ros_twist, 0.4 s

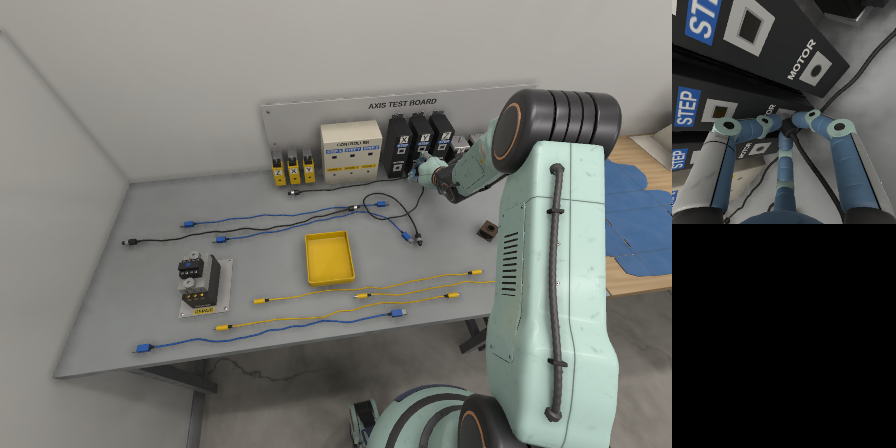R 693 -166 904, 84 3 -54, -54 -2 -84, 15, tips 0 -11 142, 14 12 146, -14 11 147. Base. Head -8 54. Camera 42 200 1542, 58 -8 -81, -14 -99 0

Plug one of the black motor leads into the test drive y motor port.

twist: {linear: {x: -0.022, y: -0.002, z: 0.001}, angular: {x: 0.00, y: 0.00, z: 0.00}}
gripper: {position: 0.036}
thumb: {thumb_x: 0.000, thumb_y: -0.040, thumb_z: 0.011}
index: {index_x: 0.022, index_y: 0.004, index_z: 0.004}
middle: {middle_x: -0.023, middle_y: 0.009, middle_z: 0.002}
cmd_vel: {linear: {x: 0.001, y: 0.000}, angular: {z: 0.001}}
head: {pan: 0.00, tilt: 0.00}
